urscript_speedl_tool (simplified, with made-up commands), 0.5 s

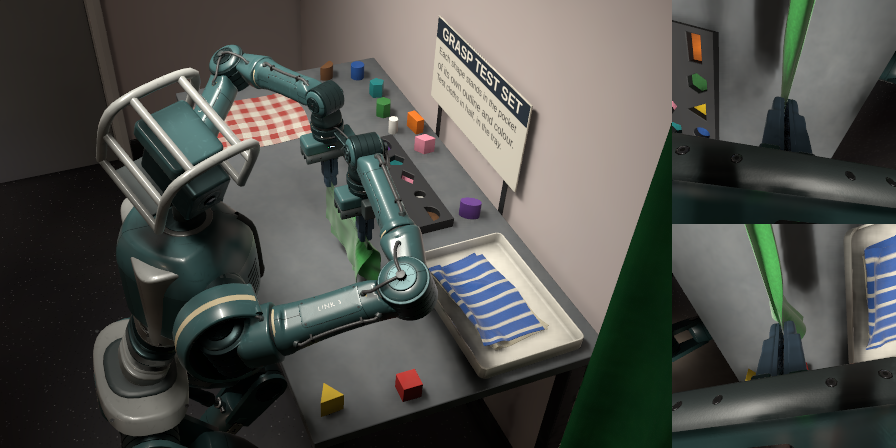R 61 1042 1164, 3 100 1, 95 -3 32, 3. L -10 1044 1346, 5 100 1, -94 5 -34, 3. Base. Camera 1247, 0 66 75, 100 0 0

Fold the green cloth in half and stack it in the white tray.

right: speedl(in_tool([0.000, 0.000, 0.000, 0.00, 0.00, 0.00]), a=5)
right: rq_move(243)
left: speedl(in_tool([-0.001, 0.001, 0.000, 0.00, 0.00, 0.00]), a=5)
left: rq_move(243)
set_base([0.000, -0.014, 0.000])
